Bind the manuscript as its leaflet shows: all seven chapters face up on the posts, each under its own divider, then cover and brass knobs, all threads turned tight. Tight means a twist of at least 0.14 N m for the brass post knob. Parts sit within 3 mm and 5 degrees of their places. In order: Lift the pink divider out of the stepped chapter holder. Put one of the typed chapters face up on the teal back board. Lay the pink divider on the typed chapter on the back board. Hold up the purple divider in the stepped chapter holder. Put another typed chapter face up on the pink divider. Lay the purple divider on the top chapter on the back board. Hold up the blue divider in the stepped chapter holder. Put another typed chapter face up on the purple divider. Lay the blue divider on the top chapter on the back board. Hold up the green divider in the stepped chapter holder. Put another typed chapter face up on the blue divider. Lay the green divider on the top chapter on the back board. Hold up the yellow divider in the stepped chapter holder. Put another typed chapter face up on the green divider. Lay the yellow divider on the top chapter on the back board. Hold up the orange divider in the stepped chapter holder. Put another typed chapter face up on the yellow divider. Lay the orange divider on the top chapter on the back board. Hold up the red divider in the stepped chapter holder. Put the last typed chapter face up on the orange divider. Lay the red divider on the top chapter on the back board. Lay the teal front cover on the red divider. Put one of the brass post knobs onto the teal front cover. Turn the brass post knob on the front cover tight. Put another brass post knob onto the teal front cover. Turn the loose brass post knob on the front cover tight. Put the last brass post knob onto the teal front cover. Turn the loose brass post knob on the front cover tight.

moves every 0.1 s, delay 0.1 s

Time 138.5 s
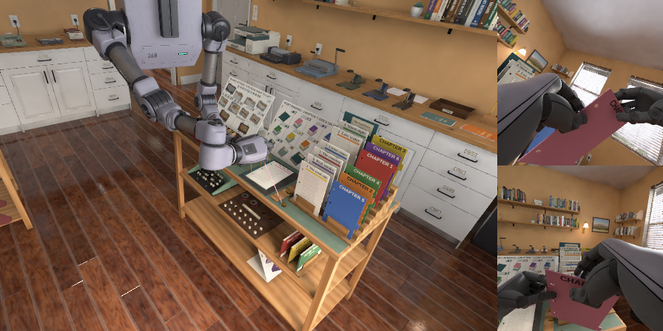C535 R521626458532566568585448510023t515528624i522566625m505566626r489540565l473537559e433602480 L523638475535504406421555472000t515457624i521447625m505448625r488457555l472460551e459638585

Rt500502500i500499500m500498500
Rt500505500i500495500m500494500
hold
Rt500505500i500495500m500494500
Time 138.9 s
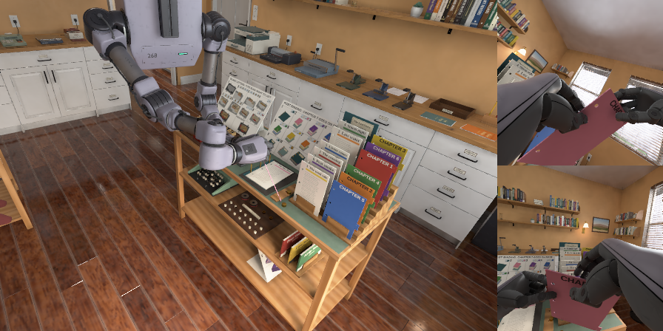C535 R522626458532566568585448510019t515530624i522564625m505563626r489540565l473537559e433602480 L523638475535504406421554472000t515457624i521447625m505448625r488457555l472460551e459638585

Rt500504500i500495500m500494500
Rt500504500i500495500m500494500
Rt500504500i500495500m500494500
Rt500505500i500495500m500495500
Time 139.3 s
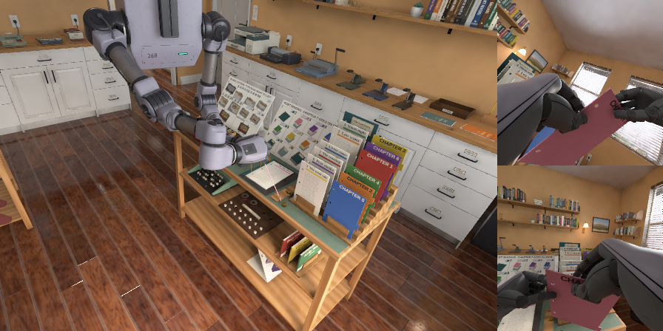C535 R522626458532566568585448510006t515535624i521557625m505555626r489540565l473537559e433602480 L523638475535504406421554472000t515457624i521447625m505448625r488457555l472460551e459638585

Rt500505500i499495500
Rt501506498i500497499m500496498
Rt503519492i499491496m500489494r500500498l500501498
Rt505531483i499485492m500483489r500500497l500500497
